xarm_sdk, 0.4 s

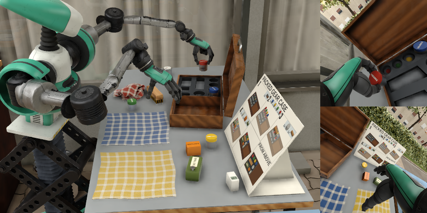R 483 7 1045, 0 0 -100, 100 0 0, 96, tips 15 -12 123, 21 106 124, 4 106 125, -13 107 122, -28 104 102. L 576 603 965, 9 2 -100, -99 -13 -9, 37, tips 15 -20 124, 24 -72 125, 6 -71 125, -10 -42 56, -22 -42 51. Base. Camera 755 -1311 1702, -19 87 -46, 98 20 -3
right.set_servo_cartesian([483.0, 6.6, 1044.5, -180.0, 0.0, 90.0])
right.set_gripper_position(850)
right.move_thumb(14.9, -12.0, 123.1)
right.move_index(21.1, 105.6, 124.2)
right.move_middle(3.9, 106.3, 125.3)
right.move_ring(-12.5, 106.7, 121.6)
right.move_little(-28.2, 104.3, 102.2)
left.set_servo_cartesian([576.5, 602.8, 964.7, -175.0, 0.3, -82.3])
left.set_gripper_position(328)
left.move_thumb(14.7, -19.5, 124.2)
left.move_index(23.7, -71.8, 125.3)
left.move_middle(6.2, -71.3, 125.3)
left.move_ring(-9.9, -42.0, 56.0)
left.move_little(-21.7, -41.6, 50.9)
base.move(0.0, 0.0, 0.0)

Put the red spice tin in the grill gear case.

right.set_servo_cartesian([482.9, 6.6, 1044.6, -180.0, 0.0, 90.0])
left.set_servo_cartesian([616.9, 582.3, 946.9, -174.4, 0.3, -86.3])
left.set_gripper_position(196)
left.move_thumb(15.9, -36.8, 120.7)
left.move_index(22.6, -63.5, 123.5)
left.move_middle(6.1, -64.0, 123.1)
left.move_ring(-10.4, -41.6, 56.6)
left.move_little(-21.1, -40.8, 51.5)
base.move(0.1, 0.0, 0.0)
